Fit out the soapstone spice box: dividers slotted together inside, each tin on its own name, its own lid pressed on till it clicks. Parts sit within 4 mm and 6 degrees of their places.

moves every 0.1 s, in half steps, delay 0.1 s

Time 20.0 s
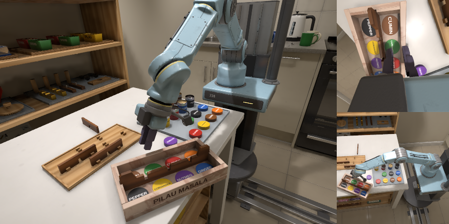C527 R486576350467592478446501584019e539493424

R363522538492470508500
R371524536492472508500
R381524534492476508500
R410520527493480506500
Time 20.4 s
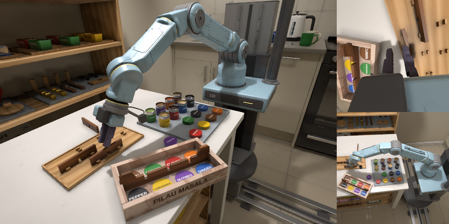C527 R452580359468588465426500568019e517504435

R438514517495486503500
R465508509
R483504504498498500500
R496502501
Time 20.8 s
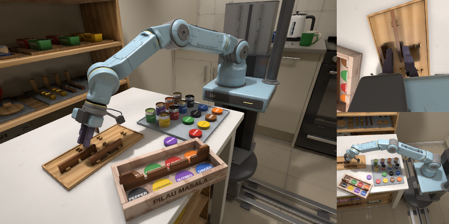C527 R437583363470586458420501559019e507515441

R498500500
hold
hold
hold
R498512500500498502500
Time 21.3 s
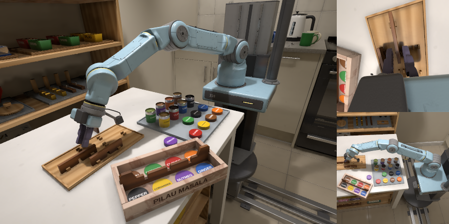C527 R437583363470585458419501559019e506516442

R498524500500496502500
R498534500
R498534500
R496524501
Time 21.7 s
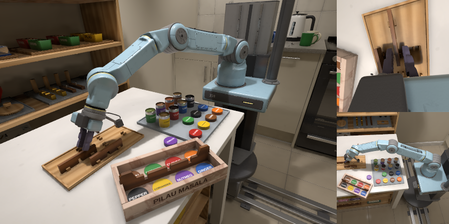C527 R436587363470585457418500558019e505519442

R497512503500500500481
hold
hold
hold
